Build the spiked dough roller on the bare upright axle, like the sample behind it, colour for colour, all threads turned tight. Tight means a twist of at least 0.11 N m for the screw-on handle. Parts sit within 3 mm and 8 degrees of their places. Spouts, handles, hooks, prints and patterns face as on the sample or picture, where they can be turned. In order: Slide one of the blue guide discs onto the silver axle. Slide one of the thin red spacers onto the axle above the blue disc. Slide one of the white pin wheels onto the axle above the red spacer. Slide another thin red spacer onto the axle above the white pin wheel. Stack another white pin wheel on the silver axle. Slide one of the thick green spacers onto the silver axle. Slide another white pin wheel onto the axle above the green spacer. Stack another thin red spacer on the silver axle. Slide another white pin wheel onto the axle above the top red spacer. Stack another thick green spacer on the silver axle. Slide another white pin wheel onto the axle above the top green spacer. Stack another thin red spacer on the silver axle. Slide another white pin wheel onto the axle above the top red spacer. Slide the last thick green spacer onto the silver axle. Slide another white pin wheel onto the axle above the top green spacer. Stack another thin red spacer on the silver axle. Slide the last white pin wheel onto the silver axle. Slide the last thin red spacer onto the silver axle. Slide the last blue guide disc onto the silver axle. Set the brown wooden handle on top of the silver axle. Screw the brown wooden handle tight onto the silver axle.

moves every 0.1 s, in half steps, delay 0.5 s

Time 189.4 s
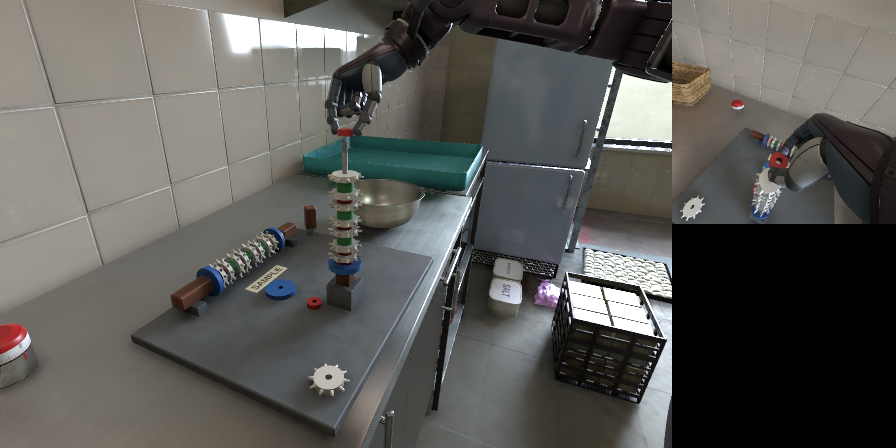C523 R505520374479589460411500546010t513524604i513555605m506538555r491536548l482535544e600495370

hold
hold
R500514497
R500528497
R500538497
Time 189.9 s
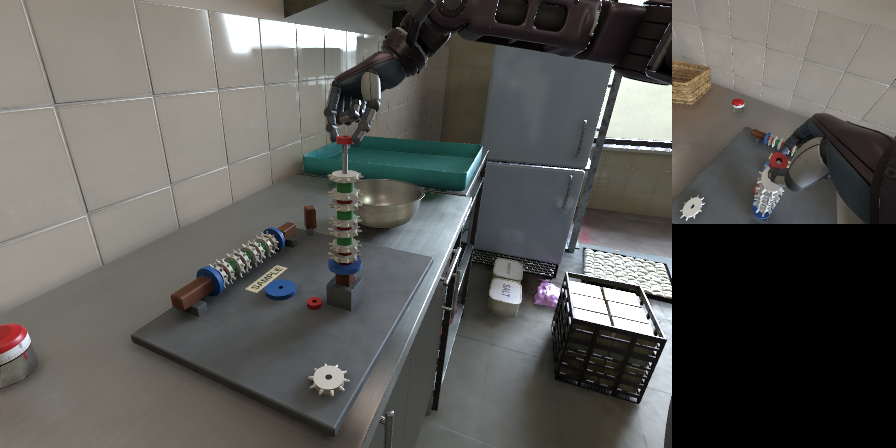C523 R505523374479589460411500546010t513524604i513555605m506538555r491536548l482535544e600495370

R498540499
R500532497
R500520497
R500510497
hold
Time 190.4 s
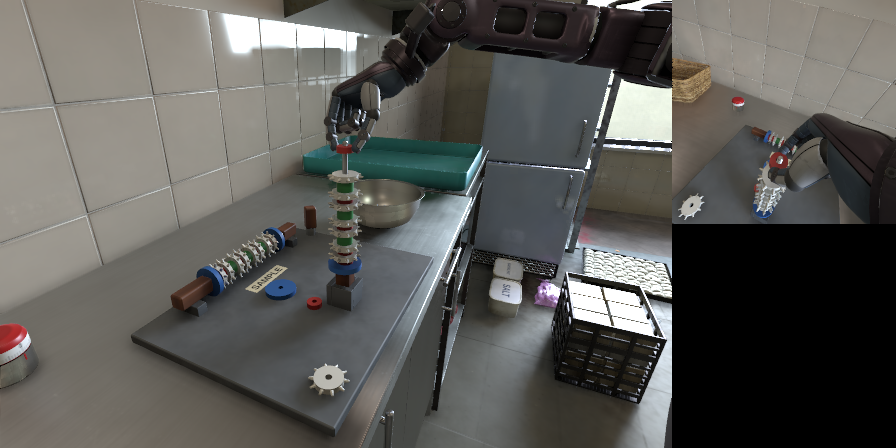C523 R505526373479589460411500546010t513524604i513555605m506538555r491536548l482535544e601496370

hold
hold
R500496497t500503499i500496499
R500494497t500501500i500499500
R500490497t500498500i500502500
